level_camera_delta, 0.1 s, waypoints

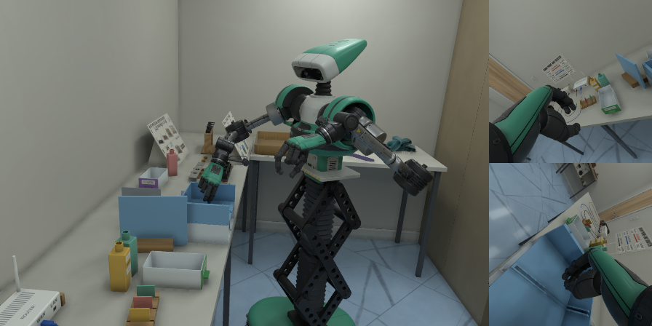R -119 576 1411, -35 94 4, -4 3 -100, 0, tips 14 41 123, 24 51 125, 6 50 125, -10 41 60, -21 41 55. L 136 346 1079, -33 94 -10, 90 34 26, 26, tips 15 -26 125, 23 -67 125, 7 -67 125, -10 -41 66, -22 -39 59. Base. Camera 719, 1 29 96, 100 -4 0

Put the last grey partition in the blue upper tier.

R499478500500500500500t500502499i499499500m500499499r500500500l501500500 L501500500501500501499t500500500i500501500m500500500r500500499l500500500 B500500500
